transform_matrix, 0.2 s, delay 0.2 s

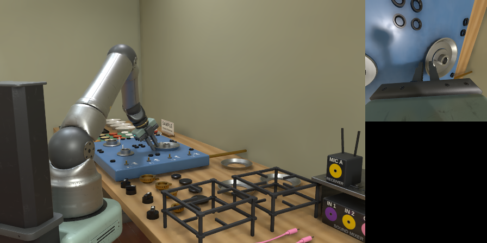R 714 105 926, 42 -26 -87, 76 -42 50, 14. Base. Camera -657 -598 1307, 91 38 -17, 38 -93 -1
matrix: 0.493 0.759 0.425 0.714 0.870 -0.422 -0.256 0.105 -0.015 0.496 -0.868 0.926; gripper: 0.014
base: 0.000 0.000 0.000

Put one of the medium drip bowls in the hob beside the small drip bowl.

matrix: 0.493 0.759 0.425 0.704 0.870 -0.421 -0.257 0.083 -0.016 0.497 -0.868 0.953
